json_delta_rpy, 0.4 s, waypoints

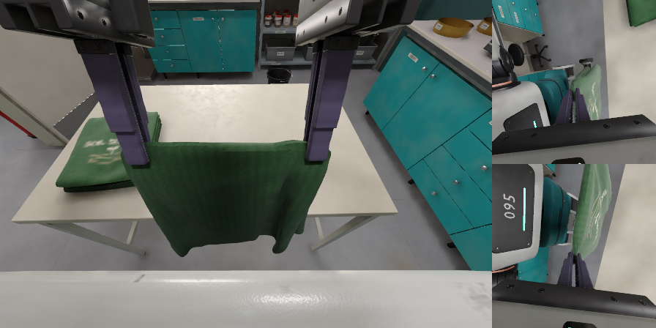R 293 -90 1165, -45 -1 -89, 89 2 -45, 7. L 288 137 1165, -44 -1 -90, 90 2 -44, 7. Base. Head 0 55. Camera 142 0 1344, 57 0 -82, 0 -100 0

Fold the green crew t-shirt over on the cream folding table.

{"right": {"position": {"x": 2.4, "y": -0.6, "z": -52.6}, "rotation": {"roll": 0.0, "pitch": -1.1, "yaw": -0.2}}, "left": {"position": {"x": 2.9, "y": 0.0, "z": -51.8}, "rotation": {"roll": 0.0, "pitch": -1.1, "yaw": 0.1}}, "base": {"forward": 0.1, "left": 0.0, "turn_left": 0.0}}
